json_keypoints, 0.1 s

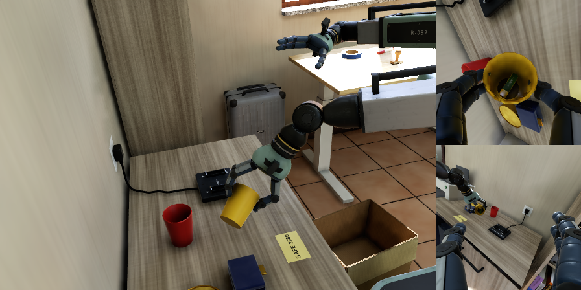R 399 -505 299, 85 52 -7, 51 -79 33, 126, tips 0 -75 146, 12 74 147, -12 74 147. L 694 -130 97, 61 -8 -79, -72 36 -59, 56, tips 0 39 145, 12 -34 146, -12 -35 147. Camera 839 504 621, -13 -86 -50, -97 20 -9
{"right": {"points": [296.6, -567.4, 306.8, 360.9, -446.7, 274.8, 436.1, -562.6, 322.4], "thumb": [0.0, -74.9, 145.6], "index": [11.5, 73.6, 146.7], "middle": [-11.5, 73.6, 146.7]}, "left": {"points": [621.1, -120.3, 192.1, 666.7, -115.9, 74.8, 721.6, -143.6, 120.0], "thumb": [0.0, 38.8, 145.3], "index": [11.5, -34.4, 146.5], "middle": [-11.5, -34.8, 146.6]}}

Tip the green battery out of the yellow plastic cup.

{"right": {"points": [296.5, -567.3, 306.9, 360.8, -446.6, 274.8, 436.0, -562.4, 322.5]}, "left": {"points": [635.9, -131.8, 171.9, 691.5, -104.8, 64.6, 729.5, -144.6, 91.8], "thumb": [0.0, 27.2, 143.4], "index": [11.5, -25.7, 145.3], "middle": [-11.5, -25.8, 145.4]}}
